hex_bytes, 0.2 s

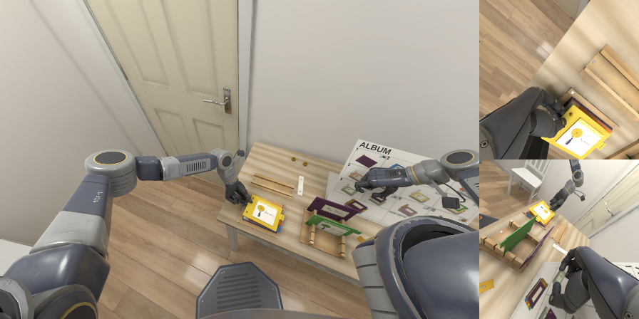R 466 536 276, 0 100 0, -93 0 38, 13, tips 17 27 107, 18 67 108, 6 43 74, -10 40 66, -21 39 60. L 39 637 293, 71 49 -51, 44 -87 -22, 0, tips 16 -41 124, 25 -54 126, 6 -54 124, -10 -43 56, -22 -42 51. Base. Camera 676, 0 77 63, 100 0 0

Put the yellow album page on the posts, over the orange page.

800800800800800800DCD8008008008008008008008008008008008008008008008017F97FC7F181A80BFF88008008007F48078038057E980C800800800800800800800800800
